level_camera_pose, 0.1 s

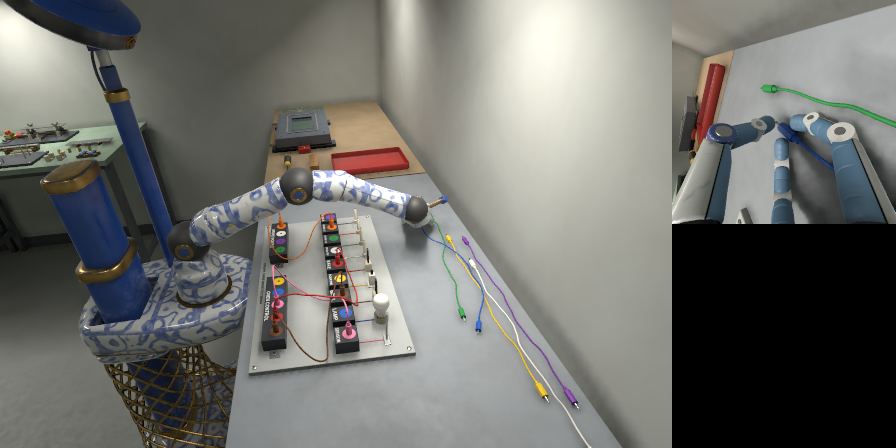R 227 686 1156, 21 55 81, -13 84 -53, 22, tips 0 -20 147, 18 6 146, -17 6 145. Base. Camera 702, -4 52 85, 100 7 0
R557671539521555581487584447022t500500500i500500500m500500500 B500500500

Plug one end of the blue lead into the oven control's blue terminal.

R557672539520555581486583446022i495502501m505501501
